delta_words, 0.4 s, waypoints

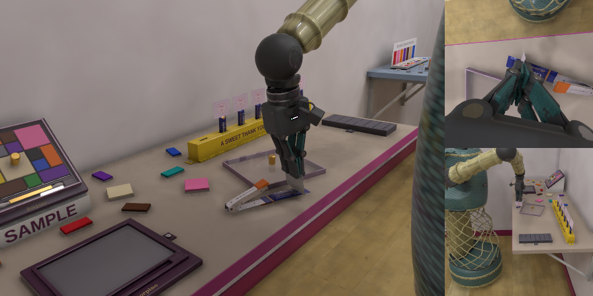R 130 323 730, 14 99 7, -90 15 -42, 0. Base. Camera 388, -2 35 94, 100 5 0

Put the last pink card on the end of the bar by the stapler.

R right 0 ccw 1 open 13 B500500500
